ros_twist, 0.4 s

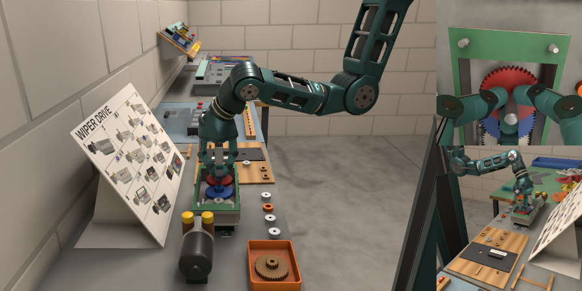R 415 196 943, 0 0 -100, -100 8 0, 9, tips 0 -11 153, 11 6 153, -13 7 153. Base. Camera 124 873 1329, 36 -85 -39, -92 -39 -2

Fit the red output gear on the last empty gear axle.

twist: {linear: {x: 0.000, y: 0.000, z: 0.000}, angular: {x: 0.00, y: 0.00, z: 0.00}}
gripper: {position: 0.024}
thumb: {thumb_x: 0.000, thumb_y: -0.029, thumb_z: 0.001}
index: {index_x: 0.021, index_y: 0.015, index_z: -0.002}
middle: {middle_x: -0.020, middle_y: 0.013, middle_z: 0.001}
cmd_vel: {linear: {x: 0.000, y: 0.000}, angular: {z: 0.000}}
